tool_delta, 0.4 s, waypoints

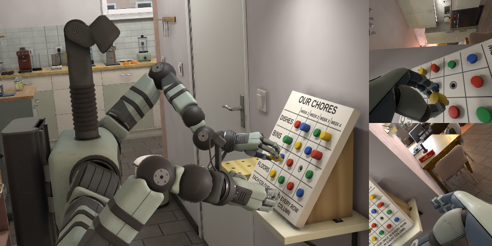R 123 362 992, 21 18 96, 86 43 -27, 81, tips 13 -10 103, 18 89 104, 3 90 105, -11 90 102. L 227 417 1372, 80 55 23, -55 52 66, 16, tips 13 -24 104, 20 -52 105, 5 -53 105, -8 -36 46. Base. Camera 585, -1 22 98, 100 6 0

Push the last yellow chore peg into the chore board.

R500500500500500500500 L525464526507496505486t501485496i499507498m500509497r500500500 B500499500
